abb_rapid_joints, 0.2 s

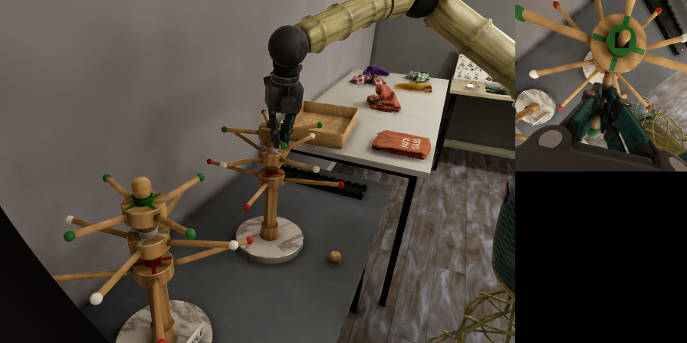R joints 123 10 69 92 -65 -81 123, 714 130 394, 10 -12 -99, -76 -64 0, 10. Torso joints 619. Camera 330 903 756, 44 -76 -47, -86 -51 2
MoveAbsJ [122.8,10.2,68.5,91.9,-64.9,-81.1,122.8], vmax, fine, tool0;
g_MoveTo 10.3;
Set_torso [619.3];

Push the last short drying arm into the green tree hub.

MoveAbsJ [123.0,10.1,68.3,91.8,-65.2,-81.2,122.7], vmax, fine, tool0;
g_MoveTo 0.5;
